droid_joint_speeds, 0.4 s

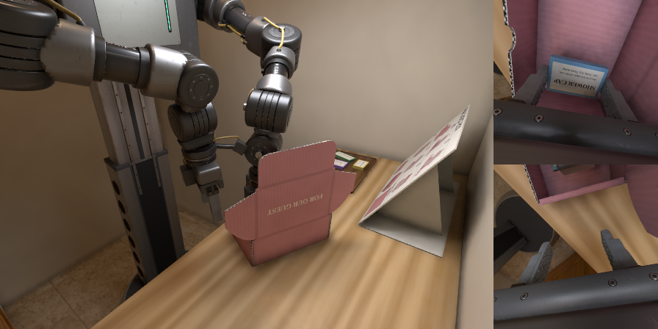R joints 77 14 -105 97 -69 -15 102, 465 -76 134, 3 8 -100, 94 -35 0, 70. L joints 70 -3 -107 57 -66 -8 40, 528 32 56, -1 1 -100, 93 -36 -1, 73. Torso joints 931. Base. Camera 887 -366 488, -65 62 -45, 70 71 -3

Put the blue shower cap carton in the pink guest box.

[0.00, 0.00, 0.00, 0.00, 0.00, 0.00, 0.00, 0.37, -0.12, -0.08, -0.07, -0.27, 0.13, 0.04, -0.17, 0.41, 0.000, 0.000, 0.000, 0.000]
